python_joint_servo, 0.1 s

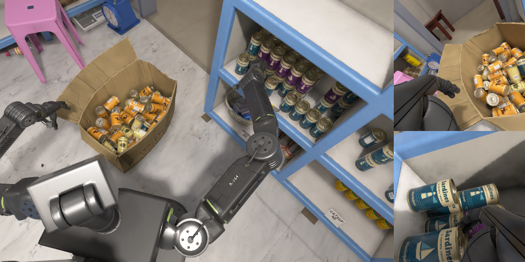R joints 109 35 -124 59 -123 34 -147, 769 -353 574, 40 -48 -78, 92 25 31, 64, tips 12 1 105, 20 77 105, 5 78 106, -8 34 55, -18 33 50. L joints -37 67 46 128 66 -71 22, 398 412 464, 0 0 -100, -100 0 0, 81, tips 13 11 103, 20 -89 104, 5 -89 105, -8 -33 56, -18 -32 51. Torso joints 201. Base. Camera 20 -187 1364, 46 4 -89, 22 -97 7
right.servo_j([1.906, 0.607, -2.172, 1.035, -2.154, 0.589, -2.569])
right.gripper.move(0.064)
right.move_thumb(0.012, 0.001, 0.105)
right.move_index(0.020, 0.077, 0.105)
right.move_middle(0.005, 0.078, 0.106)
right.move_ring(-0.008, 0.034, 0.055)
right.move_little(-0.018, 0.033, 0.050)
left.servo_j([-0.653, 1.177, 0.796, 2.234, 1.149, -1.235, 0.383])
left.gripper.move(0.081)
left.move_thumb(0.013, 0.011, 0.103)
left.move_index(0.020, -0.089, 0.104)
left.move_middle(0.005, -0.089, 0.105)
left.move_ring(-0.008, -0.033, 0.056)
left.move_little(-0.018, -0.032, 0.051)
torso.move(0.201)
base.move(0.000, 0.000, 0.000)

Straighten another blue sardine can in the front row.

right.servo_j([1.956, 0.613, -2.165, 1.066, -2.114, 0.630, -2.608])
right.move_middle(0.005, 0.078, 0.105)
right.move_little(-0.018, 0.033, 0.049)
left.move_thumb(0.013, 0.010, 0.103)
left.move_ring(-0.009, -0.033, 0.056)
base.move(0.000, 0.000, 0.001)
